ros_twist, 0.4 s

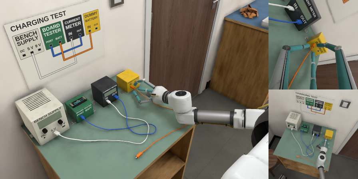R 714 -306 846, 94 6 -32, 22 -85 48, 31, tips 0 -22 200, 19 11 200, -19 11 200. Camera 13 280 1593, 60 -49 -64, -64 -77 -1

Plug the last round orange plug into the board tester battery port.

twist: {linear: {x: -0.112, y: 0.013, z: 0.071}, angular: {x: -0.05, y: 0.05, z: 0.42}}
gripper: {position: 0.031}
thumb: {thumb_x: 0.000, thumb_y: 0.000, thumb_z: 0.000}
index: {index_x: 0.000, index_y: 0.000, index_z: 0.000}
middle: {middle_x: 0.000, middle_y: 0.000, middle_z: 0.000}
